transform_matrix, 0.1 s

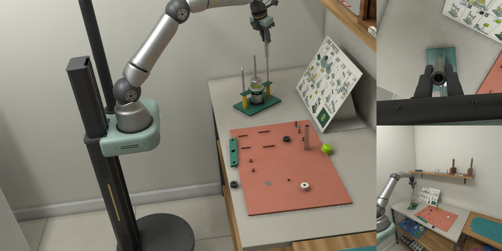R 676 258 318, 21 12 -97, 50 -87 0, 18. Base. Camera 310 -1575 1086, -2 84 -54, 99 -6 -13
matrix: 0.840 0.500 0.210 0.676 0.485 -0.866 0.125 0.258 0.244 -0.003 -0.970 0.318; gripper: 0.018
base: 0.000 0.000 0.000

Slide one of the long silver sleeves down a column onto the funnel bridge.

matrix: 0.840 0.501 0.210 0.676 0.485 -0.866 0.125 0.258 0.244 -0.003 -0.970 0.313; gripper: 0.001
